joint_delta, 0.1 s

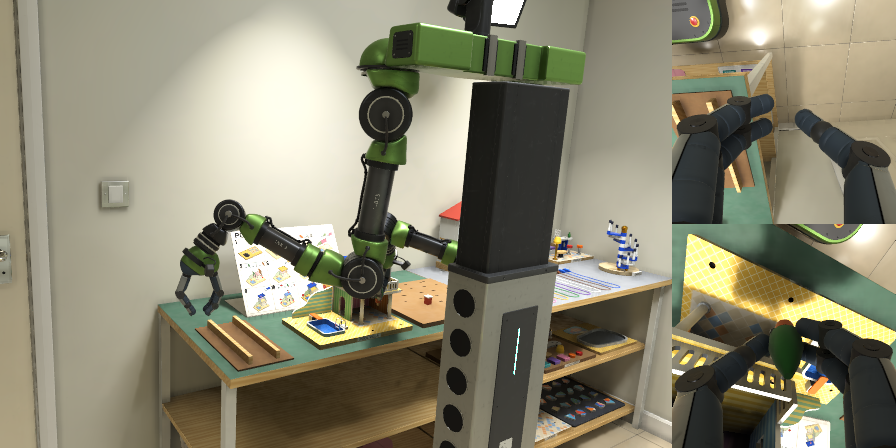R joints -41 -7 112 -40 -105 -87, 383 -46 137, 7 7 -100, -49 87 3, 19, tips 0 -19 145, 12 18 147, -12 16 146. L joints 53 -1 118 -18 -81 -155, 306 571 208, 0 0 -100, 17 99 0, 18, tips 0 18 146, 12 -17 147, -12 -17 147. Torso joints 744. Base. Camera -936 1049 680, 81 -56 -19, -56 -83 5

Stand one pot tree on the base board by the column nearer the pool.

R482507399516562575485t500510497i500491497m500493498 Lt500500500i500500500m500500500 B500500500
